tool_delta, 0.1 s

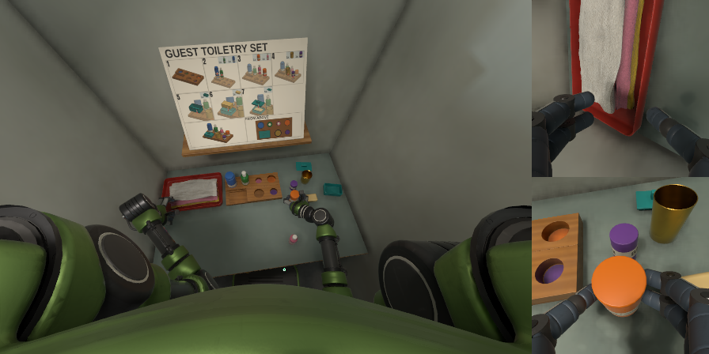R 149 849 366, -4 67 74, 100 0 5, 41, tips 0 -29 145, 12 29 147, -12 28 146. L -441 788 284, -9 80 60, 12 60 -79, 53, tips 0 36 146, 12 -34 147, -12 -34 147. Base. Head 0 60. Camera 1711, 0 87 50, 100 0 0

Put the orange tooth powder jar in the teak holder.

R511497492499500499486t500510498i500491498m500492498 L500500500500500500501t500499500i500500500m500500500 B500500500 E501500
